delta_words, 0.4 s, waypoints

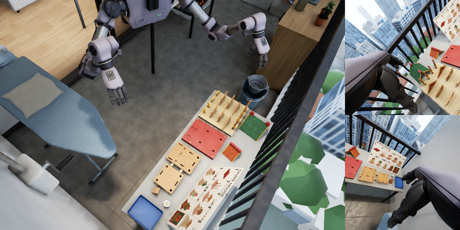R -201 875 652, 1 100 0, 52 0 -86, 96, tips 15 -12 123, 26 105 124, 5 106 125, -16 106 122, -40 102 103. L 549 946 981, 0 100 0, -52 0 86, 96, tips 15 12 123, 26 -105 124, 5 -106 125, -11 -40 66, -27 -38 59. Base. Camera 1381, 5 85 52, 100 -6 0

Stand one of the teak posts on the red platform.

R left 1 tipaway 0 L left 1 tipaway 0t500500500r500500500l500500500 B591456387
